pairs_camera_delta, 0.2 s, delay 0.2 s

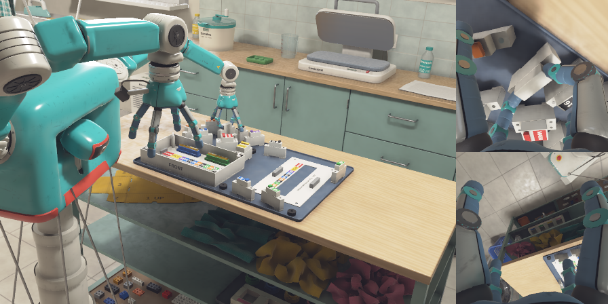R -128 -28 1012, -4 91 40, 25 -38 89, 126, tips 0 -73 123, 72 0 123, 0 72 123, -72 0 123. L -6 -109 1946, -3 91 41, 72 -27 64, 38, tips 0 25 121, 81 0 119, 0 -26 122, -83 0 119. Base. Camera 756, 4 -91 -40

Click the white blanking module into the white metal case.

R: position x=+0 y=+0 z=+0 | L: position x=-2 y=-36 z=-68 rotation rx=+0.1 ry=-1.7 rz=-0.8 grip=-15 thumb thumb_x=+0 thumb_y=-36 thumb_z=-26 index index_x=-5 index_y=+0 index_z=+2 middle middle_x=+0 middle_y=+47 middle_z=-41 ring ring_x=+1 ring_y=+0 ring_z=+1 | base forward=+0 left=+0 turn_left=+0.0
